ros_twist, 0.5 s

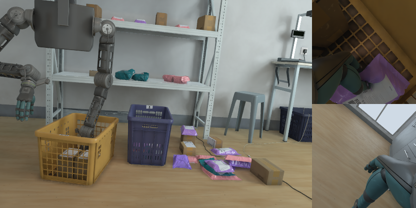R 388 -111 408, 0 0 -100, 100 0 0, 96, tips 15 -12 123, 21 106 124, 4 106 125, -13 107 122. L 12 150 45, -78 24 -58, -49 35 80, 1, tips 16 -32 124, 21 -49 125, 5 -47 126, -13 -50 123. Base. Camera 1627 221 737, -95 23 -19, 22 97 9

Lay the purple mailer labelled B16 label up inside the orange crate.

right_twist: {linear: {x: 0.000, y: 0.000, z: 0.000}, angular: {x: 0.00, y: 0.00, z: 0.00}}
right_gripper: {position: 0.096}
right_thumb: {thumb_x: 0.000, thumb_y: 0.000, thumb_z: 0.000}
right_index: {index_x: 0.000, index_y: 0.000, index_z: 0.000}
right_middle: {middle_x: 0.000, middle_y: 0.000, middle_z: 0.000}
right_ring: {ring_x: 0.000, ring_y: 0.000, ring_z: 0.000}
left_twist: {linear: {x: 0.006, y: -0.003, z: 0.021}, angular: {x: 0.00, y: -0.33, z: 0.08}}
left_gripper: {position: 0.031}
left_thumb: {thumb_x: -0.011, thumb_y: 0.110, thumb_z: 0.040}
left_index: {index_x: 0.005, index_y: -0.100, index_z: 0.025}
left_middle: {middle_x: -0.002, middle_y: -0.079, middle_z: 0.013}
left_ring: {ring_x: 0.000, ring_y: -0.049, ring_z: -0.001}
cmd_vel: {linear: {x: 0.000, y: 0.000}, angular: {z: 0.000}}
